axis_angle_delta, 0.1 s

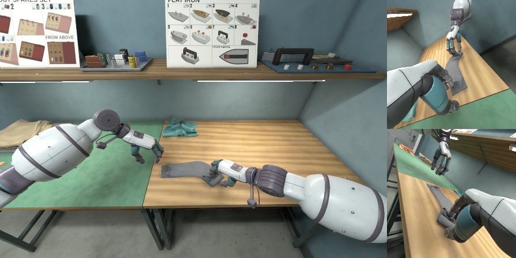R 625 -116 811, 26 26 -93, 65 66 37, 34, tips 21 31 153, 30 85 155, 6 86 155. L 679 207 879, 1 -3 -100, -15 99 -3, 44, tips 21 -26 153, 30 -91 155, 6 -90 155. Base. Head 0 37. Camera 223 0 1404, 80 0 -60, 0 -100 0

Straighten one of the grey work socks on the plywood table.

right position: 0.1 0.0 -0.4; rotation: -0.44 0.54 -0.72 0.1; gripper: 3.2; thumb: 0.0 0.2 0.0; index: 0.0 -0.2 0.0; middle: 0.0 -0.2 0.0
left position: 0.0 0.0 -0.1; gripper: 4.5; thumb: 0.0 0.0 0.0; index: 0.0 0.0 0.0; middle: 0.0 0.0 0.0
base: 0.0 0.0 0.0
